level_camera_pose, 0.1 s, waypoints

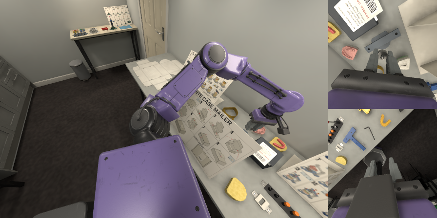R 440 321 -378, 1 100 0, -4 0 -100, 35. L 461 514 278, 1 100 -1, -98 1 19, 24. Base. Head 76 52. Camera 673, 0 79 62, 100 0 0
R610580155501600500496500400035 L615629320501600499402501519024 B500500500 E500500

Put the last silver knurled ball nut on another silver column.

R610580155500600500495500400035 L609628336500600499401500515000 E497500
